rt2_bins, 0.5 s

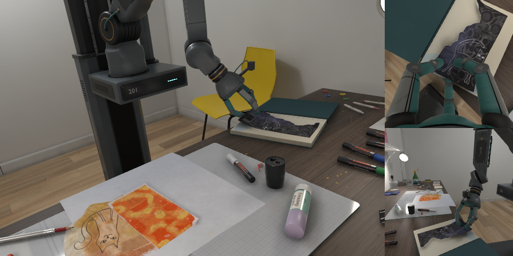R 531 183 792, 44 43 -79, 33 -89 -31, 24, tips 0 -21 147, 17 10 147, -17 10 146. Camera 1123 -479 1117, -75 53 -38, 61 79 -10

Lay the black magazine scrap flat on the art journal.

0 115 119 132 128 128 128 191 128 124 127 131 130 128 124 130 127
